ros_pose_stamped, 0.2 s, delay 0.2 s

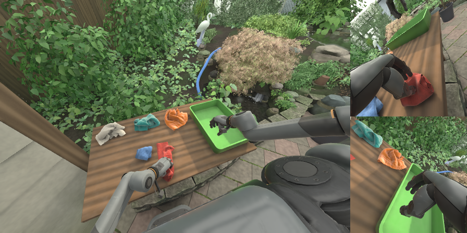R 440 -399 174, 0 0 -100, 100 0 0, 45, tips 16 16 124, 26 77 125, 6 78 125, -15 78 121. L 362 -61 36, 11 -14 -98, -58 80 -18, 26, tips 17 -26 124, 25 -68 125, 6 -68 125, -14 -68 121. Base. Camera 125 -27 746, 64 -23 -73, -33 -94 0
right_pose: {position: {x: 0.4401, y: -0.3989, z: 0.1740}, orientation: {x: -0.706, y: -0.708, z: 0.001, w: 0.001}}
right_gripper: {position: 0.0448}
right_thumb: {thumb_x: 0.0164, thumb_y: 0.0163, thumb_z: 0.1237}
right_index: {index_x: 0.0263, index_y: 0.0774, index_z: 0.1247}
right_middle: {middle_x: 0.0056, middle_y: 0.0778, middle_z: 0.1250}
right_ring: {ring_x: -0.0153, ring_y: 0.0778, ring_z: 0.1210}
left_pose: {position: {x: 0.3624, y: -0.0611, z: 0.0357}, orientation: {x: -0.308, y: 0.947, z: -0.083, w: 0.032}}
left_gripper: {position: 0.0258}
left_thumb: {thumb_x: 0.0167, thumb_y: -0.0257, thumb_z: 0.1236}
left_index: {index_x: 0.0254, index_y: -0.0679, index_z: 0.1248}
left_middle: {middle_x: 0.0056, middle_y: -0.0681, middle_z: 0.1247}
left_ring: {ring_x: -0.0144, ring_y: -0.0678, ring_z: 0.1210}
base: {forward: 0.0000, left: 0.0000, turn_left: 0.000}

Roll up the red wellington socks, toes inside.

right_pose: {position: {x: 0.4402, y: -0.3987, z: 0.1740}, orientation: {x: -0.706, y: -0.708, z: 0.001, w: 0.001}}
right_gripper: {position: 0.0451}
right_thumb: {thumb_x: 0.0166, thumb_y: 0.0166, thumb_z: 0.1237}
right_index: {index_x: 0.0262, index_y: 0.0772, index_z: 0.1247}
right_middle: {middle_x: 0.0056, middle_y: 0.0779, middle_z: 0.1249}
right_ring: {ring_x: -0.0152, ring_y: 0.0773, ring_z: 0.1210}
left_pose: {position: {x: 0.3622, y: -0.0618, z: 0.0510}, orientation: {x: -0.305, y: 0.950, z: -0.056, w: 0.023}}
left_gripper: {position: 0.0256}
left_thumb: {thumb_x: 0.0167, thumb_y: -0.0261, thumb_z: 0.1236}
left_index: {index_x: 0.0253, index_y: -0.0686, index_z: 0.1248}
left_middle: {middle_x: 0.0056, middle_y: -0.0687, middle_z: 0.1247}
left_ring: {ring_x: -0.0140, ring_y: -0.0681, ring_z: 0.1210}
